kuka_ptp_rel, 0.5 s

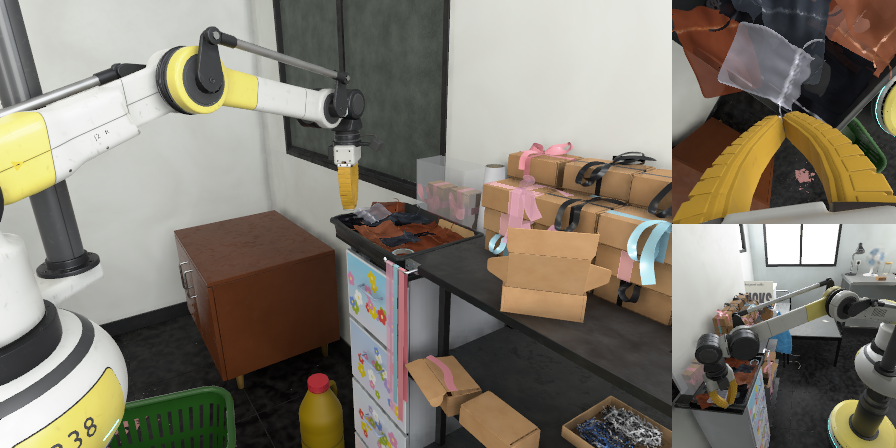R joints -70 75 103 0 90 69, 302 750 259, 0 0 -100, 3 -100 0, 0. Torso joints 129. Camera 592 -315 606, -28 90 -33, 96 28 -5

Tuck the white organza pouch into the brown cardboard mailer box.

PTP_REL {A1 1.30, A2 -1.92, A3 -7.60, A4 0.31, A5 -0.58, A6 -1.33}
